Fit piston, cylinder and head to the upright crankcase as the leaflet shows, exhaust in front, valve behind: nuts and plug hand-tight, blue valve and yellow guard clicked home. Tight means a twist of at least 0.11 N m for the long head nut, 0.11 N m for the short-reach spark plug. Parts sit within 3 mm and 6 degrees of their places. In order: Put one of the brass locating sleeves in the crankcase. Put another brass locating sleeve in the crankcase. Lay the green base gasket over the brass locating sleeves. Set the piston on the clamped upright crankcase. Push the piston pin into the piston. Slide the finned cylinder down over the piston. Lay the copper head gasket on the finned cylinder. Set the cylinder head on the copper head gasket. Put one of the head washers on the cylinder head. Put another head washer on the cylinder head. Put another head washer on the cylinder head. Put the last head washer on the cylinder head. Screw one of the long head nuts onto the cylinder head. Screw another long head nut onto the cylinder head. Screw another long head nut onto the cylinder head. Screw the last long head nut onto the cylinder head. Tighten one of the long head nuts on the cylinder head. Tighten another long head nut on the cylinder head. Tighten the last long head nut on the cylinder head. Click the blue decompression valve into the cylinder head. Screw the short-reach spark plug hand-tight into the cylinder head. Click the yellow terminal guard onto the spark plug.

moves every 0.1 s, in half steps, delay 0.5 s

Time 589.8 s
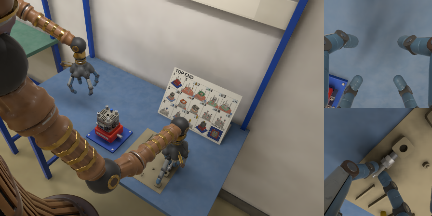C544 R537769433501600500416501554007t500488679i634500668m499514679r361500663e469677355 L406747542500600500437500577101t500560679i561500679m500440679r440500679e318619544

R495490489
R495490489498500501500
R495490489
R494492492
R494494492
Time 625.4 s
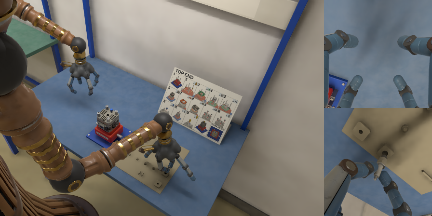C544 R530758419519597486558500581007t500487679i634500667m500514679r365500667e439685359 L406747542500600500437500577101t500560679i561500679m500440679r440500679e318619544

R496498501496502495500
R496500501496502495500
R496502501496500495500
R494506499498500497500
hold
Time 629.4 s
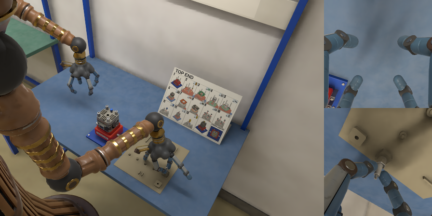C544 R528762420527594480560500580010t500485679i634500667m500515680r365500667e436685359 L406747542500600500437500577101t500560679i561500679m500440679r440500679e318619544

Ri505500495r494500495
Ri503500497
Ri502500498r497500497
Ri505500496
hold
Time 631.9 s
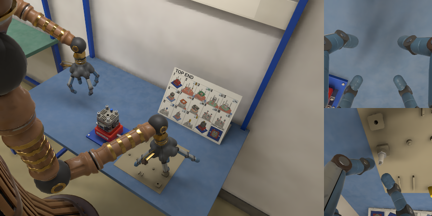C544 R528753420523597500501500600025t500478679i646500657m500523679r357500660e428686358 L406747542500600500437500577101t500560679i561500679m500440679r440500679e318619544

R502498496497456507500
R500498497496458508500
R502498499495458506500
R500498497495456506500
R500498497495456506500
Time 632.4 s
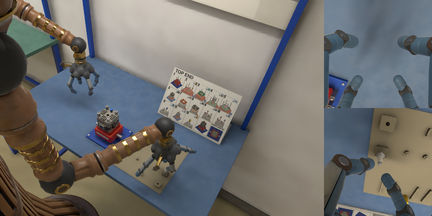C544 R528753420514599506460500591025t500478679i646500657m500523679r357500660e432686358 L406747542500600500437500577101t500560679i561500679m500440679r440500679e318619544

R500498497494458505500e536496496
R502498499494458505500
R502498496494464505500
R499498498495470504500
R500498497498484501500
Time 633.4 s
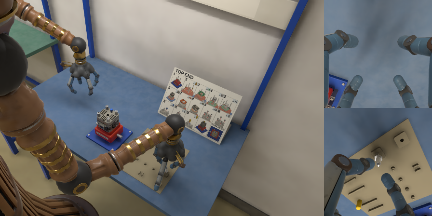C544 R528752420500600500406500534025t500478679i646500657m500523679r357500660e445684357 L406747542500600500437500577101t500560679i561500679m500440679r440500679e318619544

Rt500459509i484500512m500541509r513500509
Rt500437506i472500518m500569505r526500516
Rt500436498i470500517m500573496r530500516
Rt500451491i478500511m500551491
Rt500472492
hold
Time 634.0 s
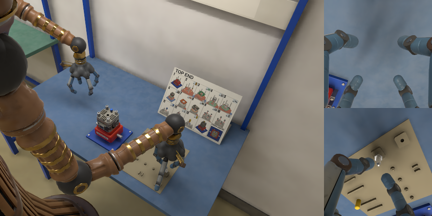C544 R528752420500600500406500533030t500475680i645500658m500525679r357500660e445684357 L406747542500600500437500577101t500560679i561500679m500440679r440500679e318619544

hold
Rt500500499
Rt500508500i497500500m500497500r504500500
Rt500513500i491500500m500491500r509500500
Rt500512500i489500500m500488500r512500500
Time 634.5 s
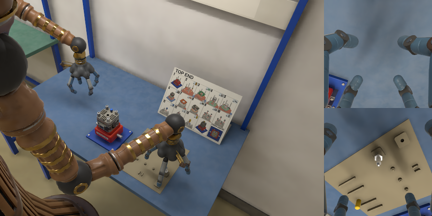C544 R528752420500600500406500533194t500393680i611500679m500607680r389500678e445684357 L406747542500600500437500577101t500560679i561500679m500440679r440500679e318619544

Rt500509500i489500500m500488500r512500500
Rt500506500i490500499m500489500r512500500
Rt500505500i490500499m500488500r511500500
Rt500505500i489500500m500488500r512500500
Rt500506500i488500500m500488500r512500500
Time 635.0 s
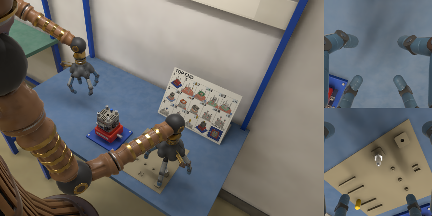C544 R528752420500600500406500533189t500397679i606500679m500605679r394500679e445684357 L406747542500600500437500577101t500560679i561500679m500440679r440500679e318619544

Rt500507500i488500500m500488500r512500500
Rt500508500i488500500m500488500r512500500
Rt500509500i488500500m500488500r512500500
Rt500509500i488500500m500488500r512500500
Rt500509500i488500500m500488500r512500500
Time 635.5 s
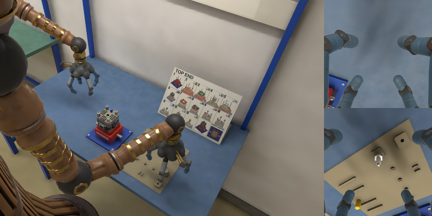C544 R528752420500600500406500533158t500409679i588500679m500586679r413500679e445684357 L406747542500600500437500577101t500560679i561500679m500440679r440500679e318619544

Rt500509500i488500500m500488500r512500500
Rt500510500i488500500m500488500r512500500
Rt500512500i488500500m500488500r512500500
Rt500512500i488500500m500488500r512500500
Rt500512500i488500500m500488500r512500500
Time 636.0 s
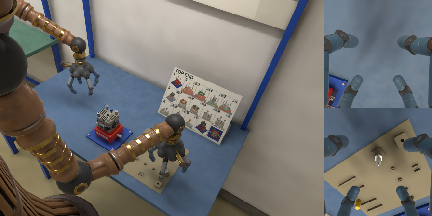C544 R528752420500600500406500533127t500421679i570500679m500568679r431500679e445684357 L406747542500600500437500577101t500560679i561500679m500440679r440500679e318619544

Rt500512500i488500500m500488500r512500500
Rt500512500i488500500m500487500r513500500
Rt500512500i488500500m500487500r513500500
Rt500512500i487500500m500487500r513500500
Rt500512500i487500500m500487500r513500500
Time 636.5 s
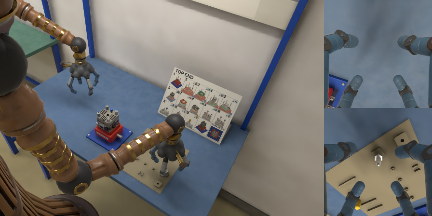C544 R528752420500600500406500533093t500438679i553500679m500551679r449500679e445684357 L406747542500600500437500577101t500560679i561500679m500440679r440500679e318619544

Rt500512500i487500500m500494500r508500500
Rt500512500i494500499m500493499r507500499
Rt500512500i495500499
Rt500502499i496500498m500495498r505500498
Rt500501498i494500498m500495498r506500498
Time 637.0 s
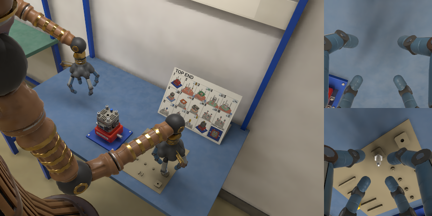C544 R528752420500600500406500533056t500457679i535500679m500532679r467500679e445684357 L406747542500600500437500577101t500560679i561500679m500440679r440500679e318619544

Rt500504500i499500500m500500501r501500500
Rt500504499i499500499m500498499r501500499
Rt500503500
Rt500501500i501500501m500501500r498500501
Ri500500501m500499500r500500501
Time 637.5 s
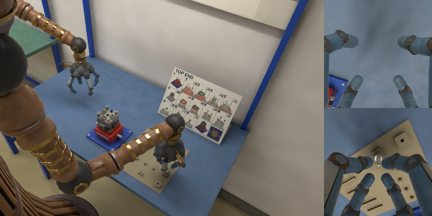C544 R528752420500600500406500533028t500474679i523500678m500522679r478500679e445684357 L406747542500600500437500577101t500560679i561500679m500440679r440500679e318619544

Rt500501500i499500500m500498500r501500500
Ri498500499r503500499
Rt500501501i501500501m500503501r498500501
R499500496t500501500i498500500m500500499r501500500
R499504496t500501499r501500499
R500510497t500501500i501500501m500502501r498500501
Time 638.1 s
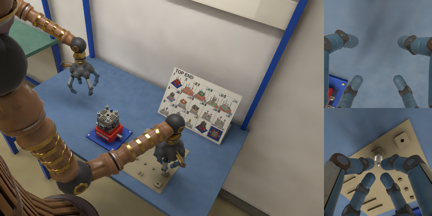C544 R528752420500600500406500533023t500477678i521500678m500520678r479500678e445684357 L406747542500600500437500577101t500560679i561500679m500440679r440500679e318619544

R499514498t500500501i503500501
R498512497
R499508496
R500504497
R500502497
hold
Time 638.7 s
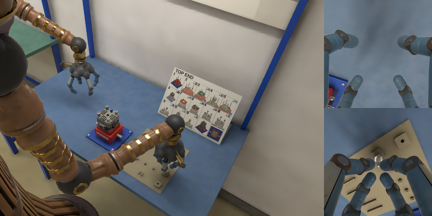C544 R528754420500600500406500533021t500479678i519500678m500519677r481500677e445684357 L406747542500600500437500577101t500560679i561500679m500440679r440500679e318619544

hold
hold
R499500498
R496504498
R496508498
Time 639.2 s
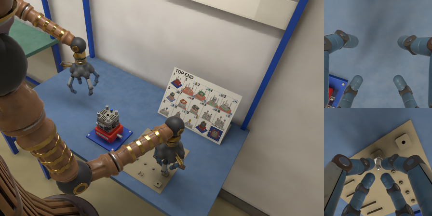C544 R528756420500600500406500533023t500478679i522500679m500521679r478500679e445684357 L406747542500600500437500577101t500560679i561500679m500440679r440500679e318619544

R498512497
R500514497
R500516497
R500514497
R499510498
R498506497
R498504497
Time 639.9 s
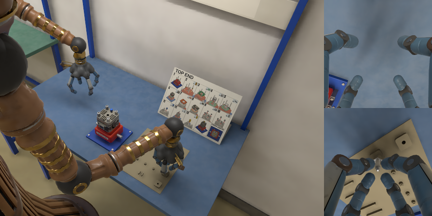C544 R528758420500600500406500533023t500478679i522500679m500521679r478500679e445684357 L406747542500600500437500577101t500560679i561500679m500440679r440500679e318619544

R500502497
hold
hold
Rt500503500i497500500m500498500r503500500
Rt500506500i495500500m500495500r505500500
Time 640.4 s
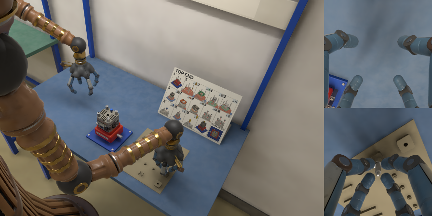C544 R528761420500600500406500533023t500478679i522500679m500521679r478500679e445684357 L406747542500600500437500577101t500560679i561500679m500440679r440500679e318619544

Ri495500500r506500500
Rt500506500i494500500m500495500r506500500
Rt500506500i494500500m500495500r506500500
Rt500506500i494500500m500495500r506500500
Rt500502499i494500499m500494499r507500499
Rt500503498i496500498m500497498r504500498
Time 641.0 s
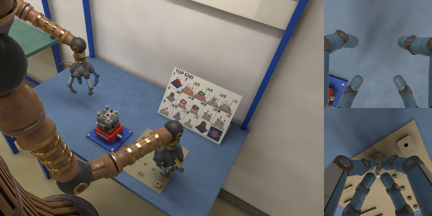C544 R528762420500600500406500533021t500480679i521500679m500521679r479500679e445684357 L406747542500600500437500577101t500560679i561500679m500440679r440500679e318619544

Rt500506496i492500495m500492495r508500495
Rt500510495i488500492m500489493r512500492
Rt500509495
hold
hold
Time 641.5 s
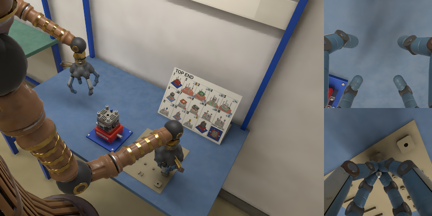C544 R528761420500600500406500533008t500487680i514500680m500515680r486500680e445684357 L406747542500600500437500577101t500560679i561500679m500440679r440500679e318619544

hold
R498476497
R493454500500496500500
R468448521500482500500
R439452542500468500500
R421454555500462500500
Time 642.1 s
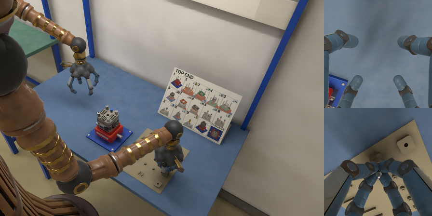C544 R528762420500600500406500533006t500488679i513500679m500514679r488500679e445684357 L406747542500600500437500577101t500560679i561500679m500440679r440500679e318619544

R416456558500460500500
R418456557498458501500
R420456556498458501500
R420456556501458502500
R418456557501458502500
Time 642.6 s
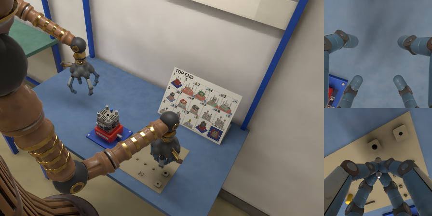C544 R521751425500600500402500521006t500488679i513500679m500514679r488500679e441685358 L406747542500600500437500577101t500560679i561500679m500440679r440500679e318619544

R418456557501458502500
R420456556500458503500
R417456556500458503500
R418456557501458502500e549490519
R420456556501458502500
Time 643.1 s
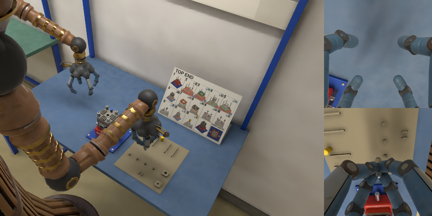C544 R499739442501600500402501482006t500488679i513500679m500514679r488500679e435685360 L406747542500600500437500577101t500560679i561500679m500440679r440500679e318619544

R421456555501458502500
R418454557501458502500
R421456555501460502500
R431470548501466502500
R444488538501472502500
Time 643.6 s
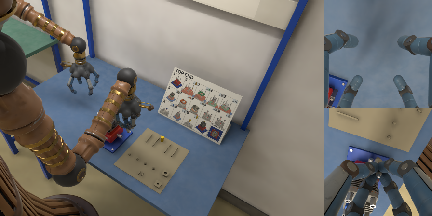C544 R476727459501600500417501444006t500488679i513500679m500514679r488500679e441684364 L406747542500600500437500577101t500560679i561500679m500440679r440500679e318619544

R468514521502484503500
R491532504
R502524496501500502500
hold
hold
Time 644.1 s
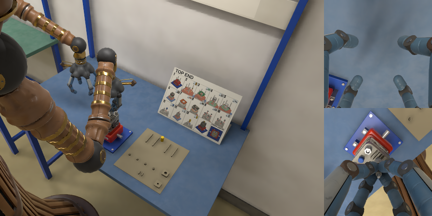C544 R455716474502600500444501417006t500488679i513500679m500514679r488500679e455679375 L406747542500600500437500577101t500560679i561500679m500440679r440500679e319619544

hold
Ri489498494m501489494r511501493
R498500497
R496500495
hold
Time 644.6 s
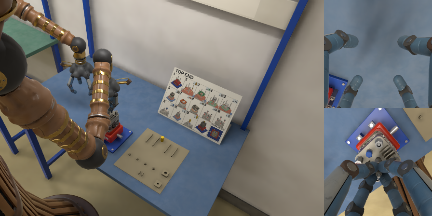C544 R451721477501600500450500413006t500488679i513500679m500514679r488500679e455679377 L406746542500600500437500577101t500560679i561500679m500440679r440500679e318619544

R496498495
R498502497
R499504496
R499506496
R500506497
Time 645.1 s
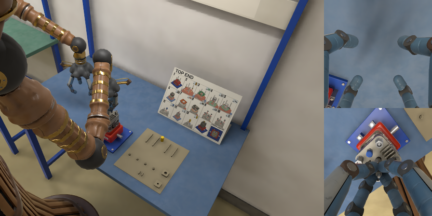C544 R450721478500600500450500413006t500488679i513500679m500514679r488500679e455679377 L406747542500600500437500577101t500560679i561500679m500440679r440500679e318619544

R500506497i489500494m500490494r510500494
R499508496
R499508496
R499506496
R499498496
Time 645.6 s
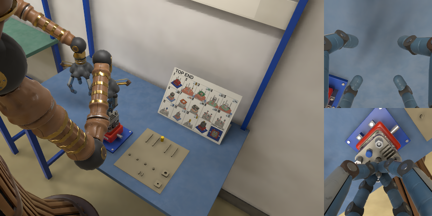C544 R450722477500600500450500414003t500490678i512499678m500513678r489500678e454679376 L406747542500600500437500577101t500560679i561500679m500440679r440500679e318619544

R498498497
hold
hold
hold
hold
R498500497501526502500
